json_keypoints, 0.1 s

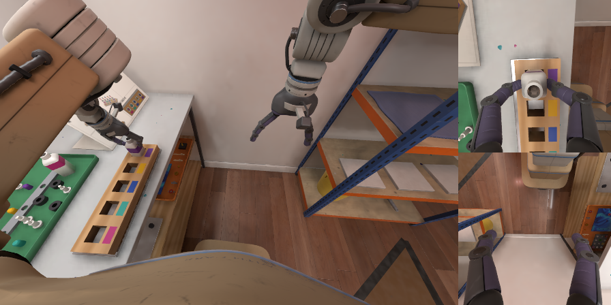R 397 -100 1067, 0 0 -100, 0 100 0, 126, tips 0 -74 146, 0 74 147. L 437 417 937, 26 2 -97, 6 -100 -1, 35, tips 0 25 145, 0 -26 146. Base. Camera 96 9 1378, 61 7 -79, 11 -99 0
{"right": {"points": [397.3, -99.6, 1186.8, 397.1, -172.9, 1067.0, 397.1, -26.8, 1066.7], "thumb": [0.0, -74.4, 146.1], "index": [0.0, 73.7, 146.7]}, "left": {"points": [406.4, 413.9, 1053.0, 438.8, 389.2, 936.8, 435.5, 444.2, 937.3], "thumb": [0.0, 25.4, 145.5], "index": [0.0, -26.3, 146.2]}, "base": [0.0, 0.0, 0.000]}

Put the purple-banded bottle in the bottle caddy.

{"right": {"points": [397.1, -99.7, 1186.8, 397.0, -172.9, 1067.0, 397.0, -26.8, 1066.7], "index": [0.0, 73.6, 146.8]}, "left": {"points": [406.0, 413.4, 1047.8, 438.2, 396.1, 931.7, 435.8, 436.6, 932.1], "thumb": [0.0, 9.0, 139.9], "index": [0.0, -1.5, 137.4]}, "base": [-0.1, 0.1, 0.000]}
